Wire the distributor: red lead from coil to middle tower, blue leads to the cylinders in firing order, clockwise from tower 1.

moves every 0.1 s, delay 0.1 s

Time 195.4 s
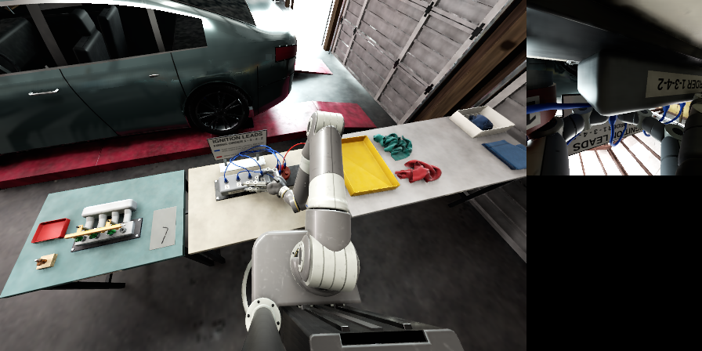C557 R495711388435520573425500434018t500479658i530621660m500520660r470625657e549602360

Rt500493501m500502500
R502500501i500504496m500498500
Ri500504496
Ri500502498
Ri500503498
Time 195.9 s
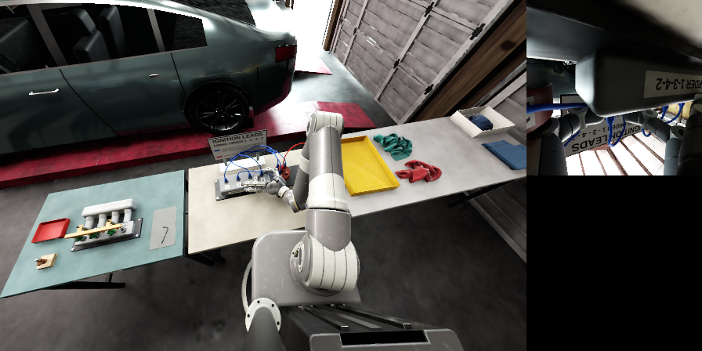C557 R494711388435519573425500434024t500475658i530622659m500522660r470625657e548602360

Ri500503497
Rt500499501i500503496
R503500501500500499500t500499500i500502498
R504501501498500497500t500500501i500501500
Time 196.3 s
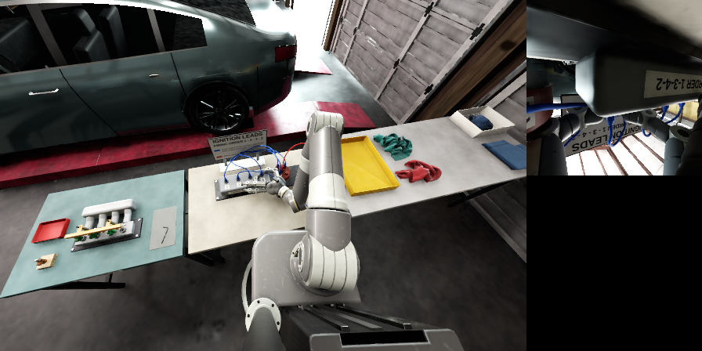C557 R494711388435520573425501434023t500475658i530625656m500521660r470625657e548602360

R505501502495501496500
R505500503493501495500
R506500502494501495500t500499500
R505500502496501496500t500499500
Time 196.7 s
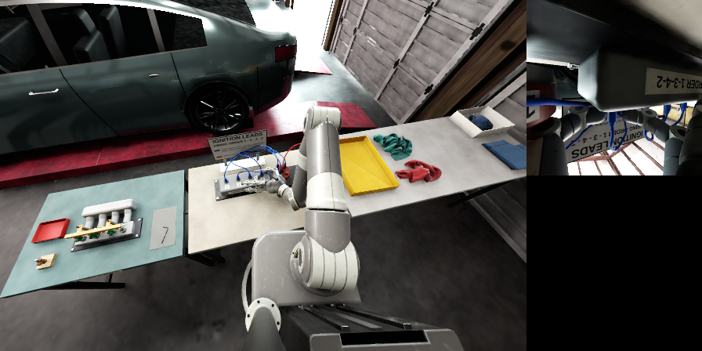C557 R495712389437529572424500435021t500477658i530624658m500521660r470625657e543595359

hold
hold
Ri500502498
Rt500503500i500501499m500496500
Rt500504500m500495500
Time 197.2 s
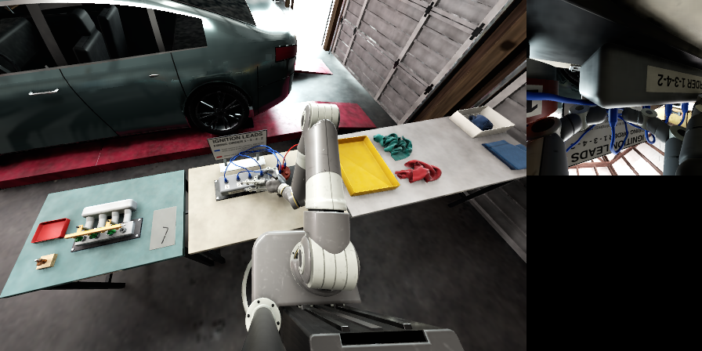C557 R495712389438531572424500435020t500478658i530624658m500521660r470625657e542594359

Rt500504500m500495500
Rt500503500m500495500
Rt500503500m500495500
Rt500503500m500499500
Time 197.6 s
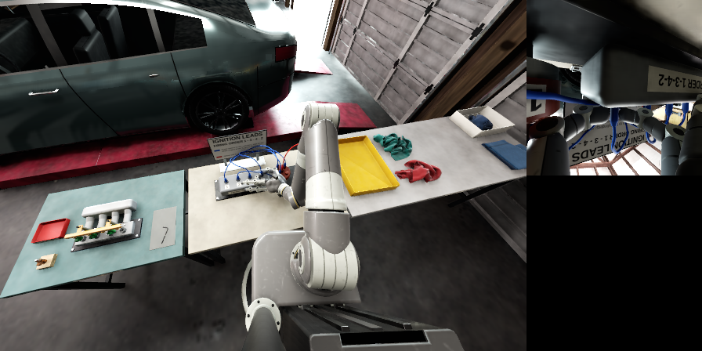C557 R495712389438531572424500435010t500483658i530623658m500516661r470625657e542593359

R502500501500499500500t500504498i500499500m500491495r500498502
Rt500509494i500496503m500481489r500495505
Rt500514491i500493506m500475484r500491508
Ri500491507m500476485r500491507
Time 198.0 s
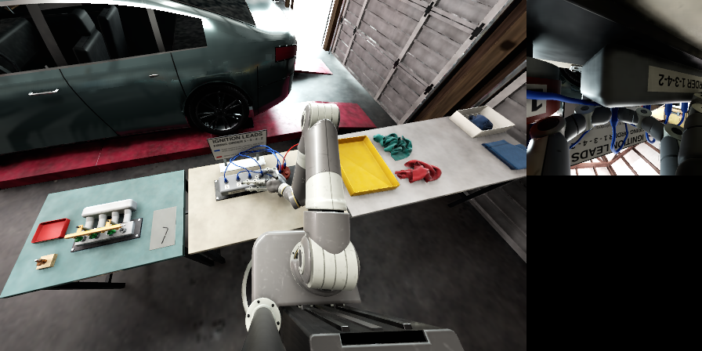C557 R495712389437531571425500434006t500484657i530621661m500513660r470620661e542593359

Ri500490508m500476485r500492506
Rr500492506
Rt500514492i500491507r500492505
Ri500505495r500508493
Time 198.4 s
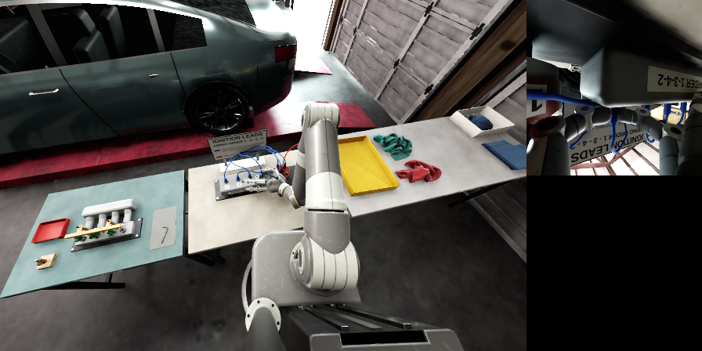C557 R495712389437531571425500434005t500484658i530620661m500513660r470610668e542593359

Ri500510491r500510492
Rt500514491r500513490
R502500501i500509492r500509492
Ri500502498r500507494
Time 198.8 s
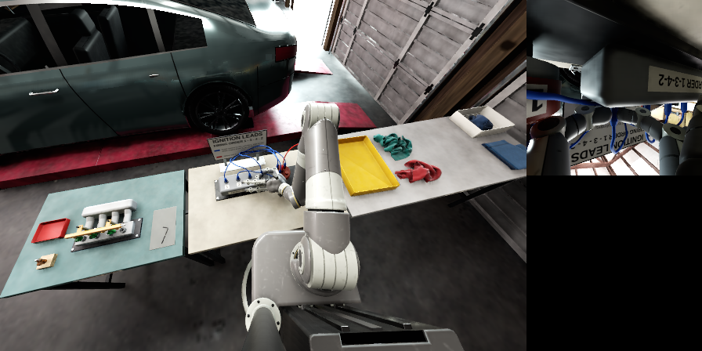C557 R495712389437531571425500434005t500485657i530627654m500513660r470622659e542593359

R502500501500501500500i500498502
Ri500496504
hold
hold
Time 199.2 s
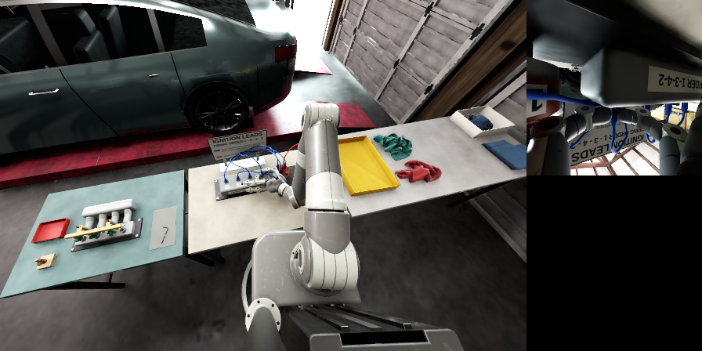C557 R495712389438531572424500434005t500485657i530625657m500513660r470627655e542593359

hold
R503502501
R503504501
R503505501
R503506501
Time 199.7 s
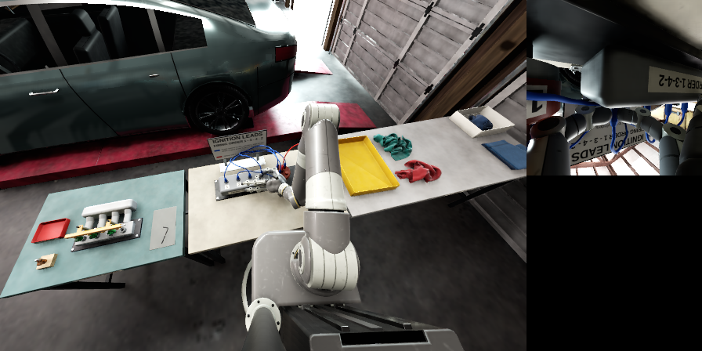C557 R495712389438531572425501434005t500485657i530624657m500513660r470627655e542594359

R502508502
R502509502
R503510501
R503511500
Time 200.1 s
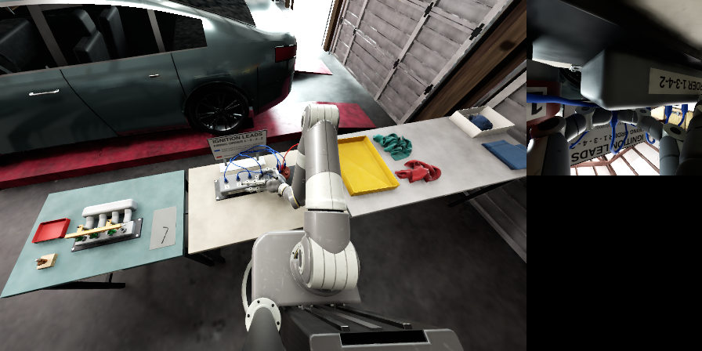C557 R495712390438530572425501434005t500485657i530624657m500513660r470627655e542595360

R504510499
R505510499
hold
hold
R504510500
R503510500
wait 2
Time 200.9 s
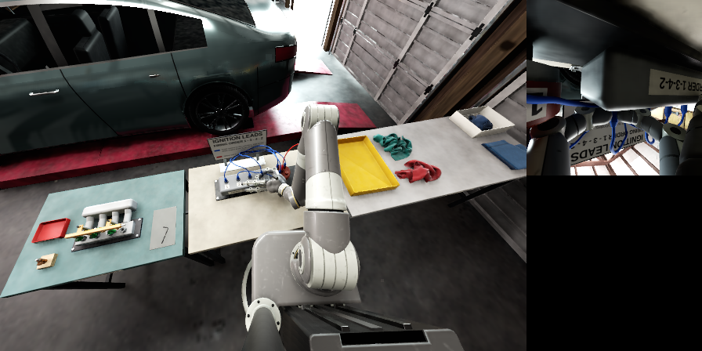C557 R495712390437530572425501434005t500485657i530624657m500513660r470627655e542595360

R503506501
R503503501
R503501501
R503499501
hold
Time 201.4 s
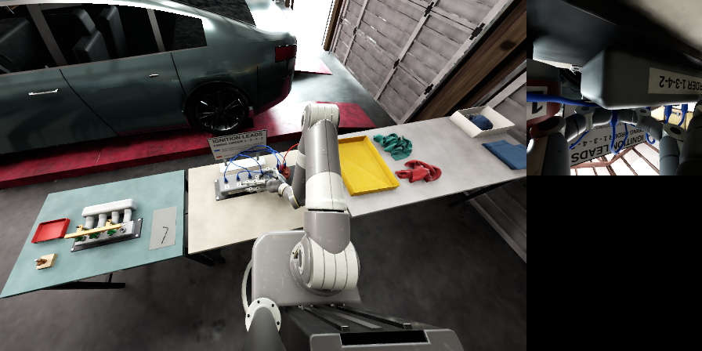C557 R495712389438531572425501434005t500485657i530624657m500513660r470627655e542593359

hold
R503500501t500492501i500500499m500507500r500498502
R503501501t500491501m500509500
Rt500490501i500501499m500510500
Rt500491502m500506501
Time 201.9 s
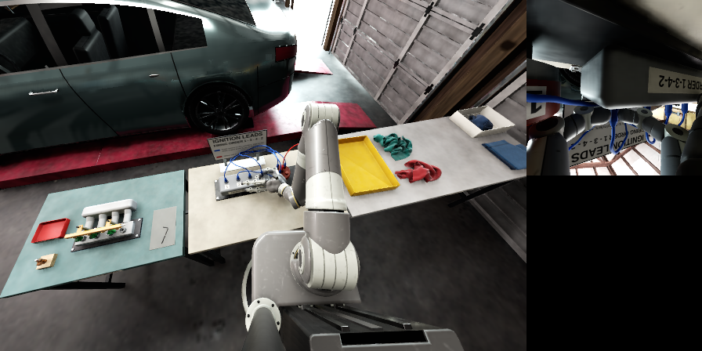C557 R495712389438531572424500435014t500481657i530624657m500519660r470625657e542594359

Rm500500501
Rm500498500
Rt500495501
R506500500t500496501
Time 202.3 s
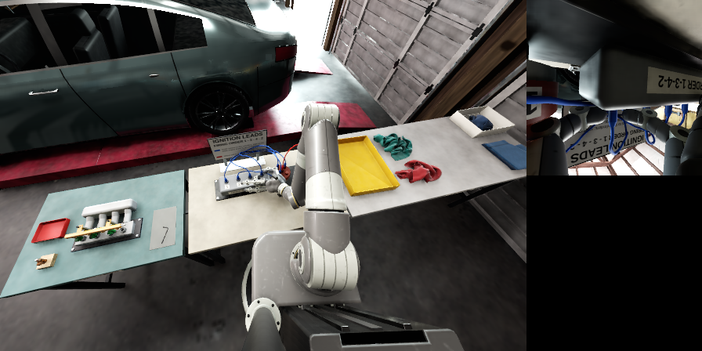C557 R495712389438531572424500435021t500477658i530625657m500521660r470625657e542594359

R506496500499501499500m500499500
R507491499498503499500t500497501
R509485496497503498500
R512481492496501496500t500498501
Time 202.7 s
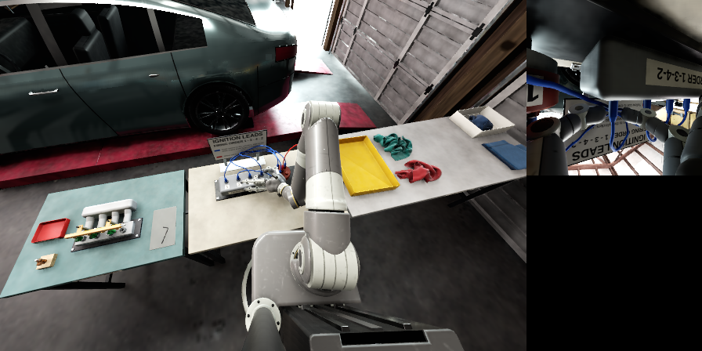C557 R496708388440533573423500437020t500476658i530625657m500520660r470625657e542588357

R519480486494497494500
R523483480493493493500
R525489479493491493500t500499500
R527492481493491492500
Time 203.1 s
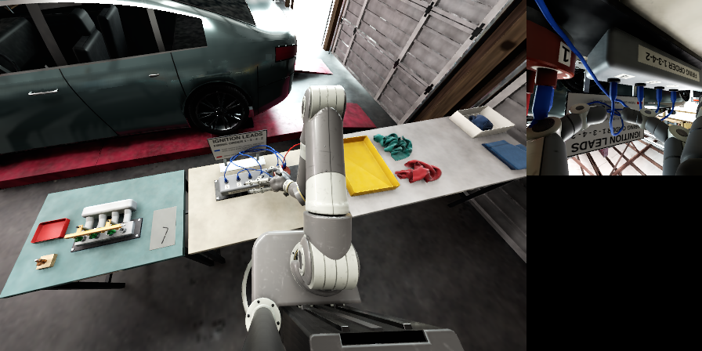C557 R502702381437545563430501429019t500478658i530625657m500520660r470625657e538573351

R528493481493492491500e490475484
R526495482494492492500e489479487
R523497484494492491500t500499500e490482488
R524498486494492490500t500502500e489482487
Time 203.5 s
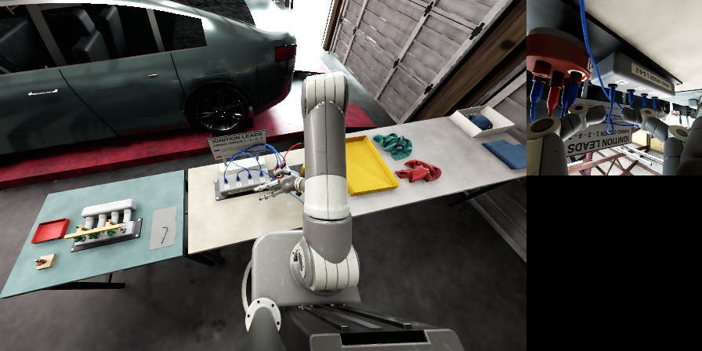C557 R513700373436559550440502420021t500476658i530625657m500520660r470625657e534564345

R526498487493492490500e489484487
R526499487493492489500
R527499487493492488500
R528499486493492488500
